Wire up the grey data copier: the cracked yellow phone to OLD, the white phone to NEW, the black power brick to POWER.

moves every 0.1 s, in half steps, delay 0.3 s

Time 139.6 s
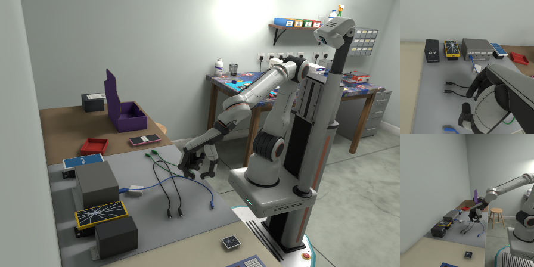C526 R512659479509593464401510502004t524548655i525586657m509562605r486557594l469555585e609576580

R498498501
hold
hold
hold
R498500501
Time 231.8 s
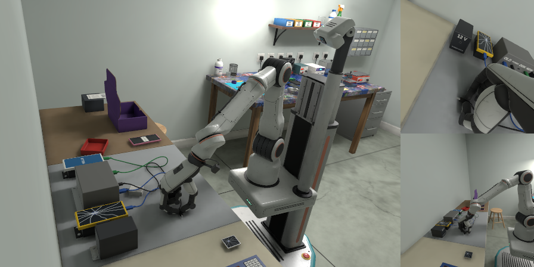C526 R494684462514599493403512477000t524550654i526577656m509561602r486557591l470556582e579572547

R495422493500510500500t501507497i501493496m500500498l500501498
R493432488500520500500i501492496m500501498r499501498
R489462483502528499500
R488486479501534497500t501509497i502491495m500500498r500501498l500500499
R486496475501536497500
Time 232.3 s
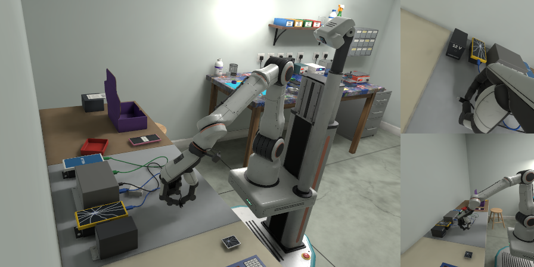C526 R493671461513599492402512481000t524551654i526577657m509562599r486558588l470557579e582572550

R487500477502536499500t501510496i502490494m500500498l501500499
R487500477500534500500
R487500477500534500500t501511495i502489493r499500498l501500499
R489498476502536499500
R489500476502534499500t501512495i502488493m500500498r500501498l500501498
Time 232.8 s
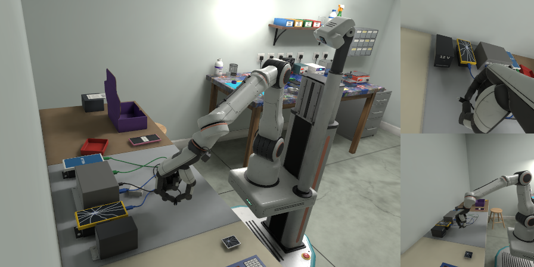C526 R489666454511599488402513516000t524551655i526577657m509562596r486559586l470557578e576574541

R487500477500534500500i503487492
R487500477500534500500t502513494
R487498477500534500500
R487498477500534500500t502514493i502485491m500501499r499501499l500500499
R487498477500534500500
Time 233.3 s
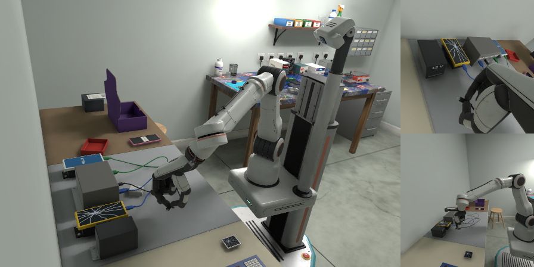C526 R485666447506599485413513548000t524552655i527577657m509563594r486560583l469558576e569579528

R487500477500536500500t502515493i502484490m500501498r499501498
R487500477499536498500
R486498475499534498500t502516492m500500498r500500498l501501499
R486498475500534500500
R482508475500530500500t503517491i504483489l501501499
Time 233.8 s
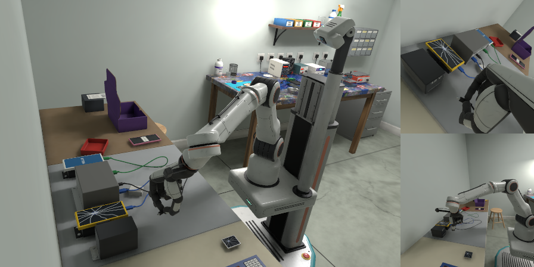C526 R481666441501599483432513572000t524552655i526576657m509564592r485560582l469558575e563586517

R470522473499524498500
R465530477499516498500t503518491m500500499r500501498l500500499
R468530483
R477518490
R490506497
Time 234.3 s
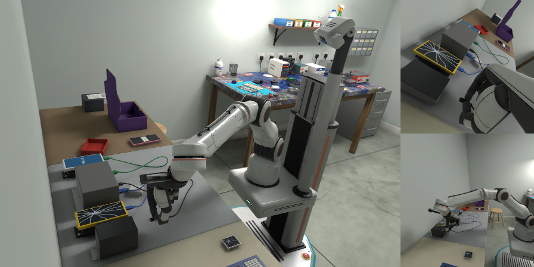C526 R475669433497599484458514590000t524552655i526576656m510564590r486560581l469559573e551604501

hold
hold
hold
hold
hold
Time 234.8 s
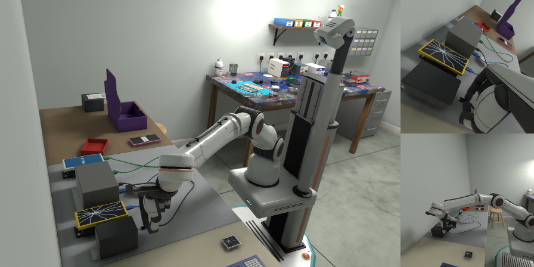C526 R471673430497599484459514590000t524552655i526576657m510563590r486561579l469559572e549608499

R501496504
hold
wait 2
R494500500498500505500
R488500496497498508500
R488498496498498505500
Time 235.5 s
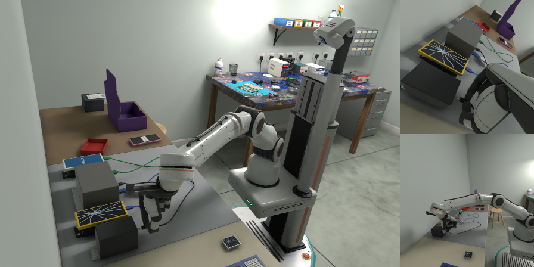C526 R471673431497599483459514590000t524552655i526576657m510563590r486561579l469559572e549607499

R490496495
R490498495498500501500
R490498497
R491498499
hold
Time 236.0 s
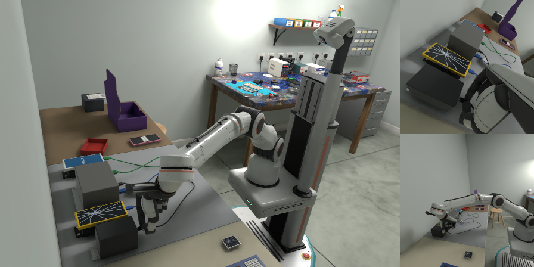C526 R468673429494598482457514589000t524552655i526576657m510563590r486561579l469559572e549608499

hold
Ri503484490
hold
R493498498
R490496495
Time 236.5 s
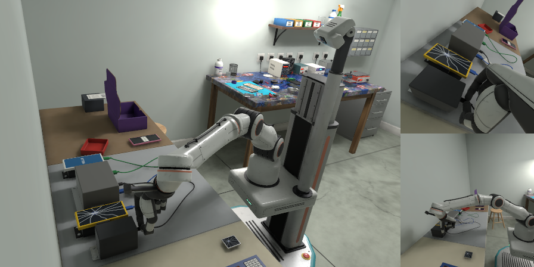C526 R467673429493598481458514589000t524552655i527576657m510563590r486561579l469559572e548609499

R487496494
R486496492
R490496495
hold
hold
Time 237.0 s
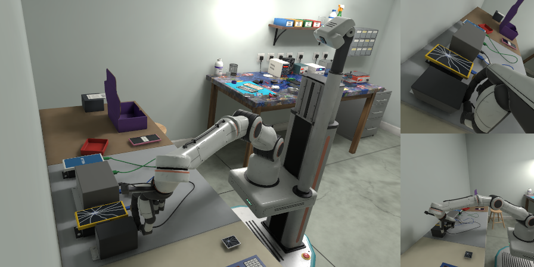C526 R466673428494598482458514590000t522553655i529576657m510563590r486561579l469559572e547611498

R496498501t503509496i499490495
R501498502t501500500i500499500
Rt500499500i500501500
R501496504t500498500i501502500
R505478509t500498500i500502500
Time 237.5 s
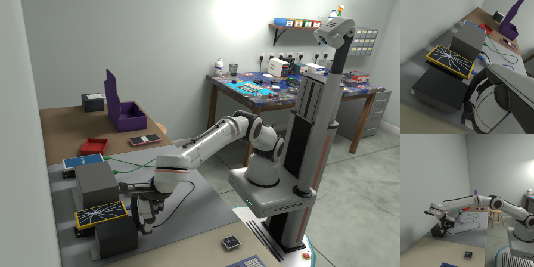C526 R465673428493598481458514590000t521553655i528577658m510563590r486561579l469559572e547611497

R510458515t501497500i501503500
R518440525500500504500t502492500i499509500m500499506r500498505l501498504
R524434534501500508500t502488500i497514499m500498510
R535436546501502514500t502486500i497515499m499498510r500498510l501497508
R543450556501502519500t501492500i496510499m499500508r500498507
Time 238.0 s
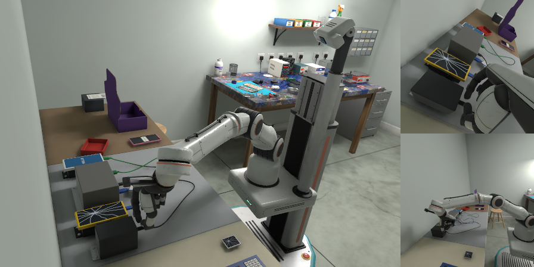C526 R467667430493598481457514589001t521550655i529581658m510563590r486561580l469559572e548608499

R551454566500502522500m499500506r500500505l500500504
R553458570502502521500i498501500r500500503l501500502
R554460567502502521500m500500502r500500503l501500503
R551464564502502521500
R540472553502502516500r500499502
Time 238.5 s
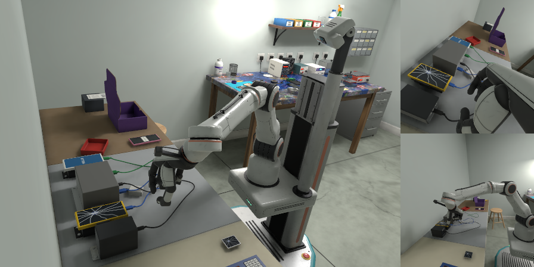C526 R478651446475595481456507590022t523536655i524598656m508561604r486558591l469556582e566584519

R528480539502502510500l500500501
R514490520502502506500
R503496507503502501500
R501500502
hold
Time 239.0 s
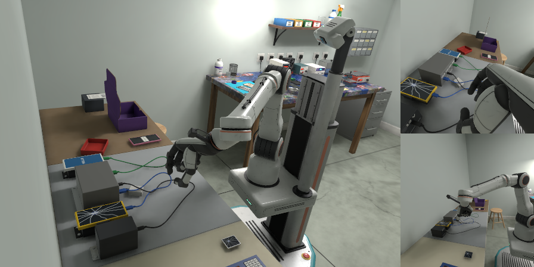C526 R487644457461590481456501590022t523536655i524598657m509561605r486557594l469556584e576576533

hold
hold
hold
hold
hold
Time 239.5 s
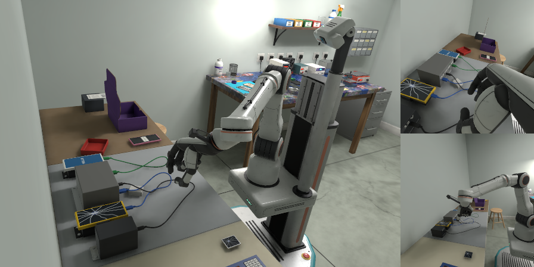C526 R487645457462591482457500590022t523536655i524598657m509561605r486557594l469556584e576576533

hold
hold
hold
hold
hold
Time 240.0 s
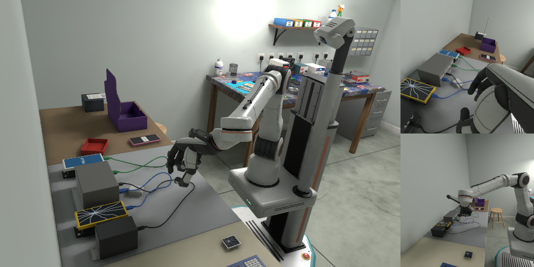C526 R487645457462591482457500590022t523536655i524598657m509561605r486557594l469556584e576576533

done
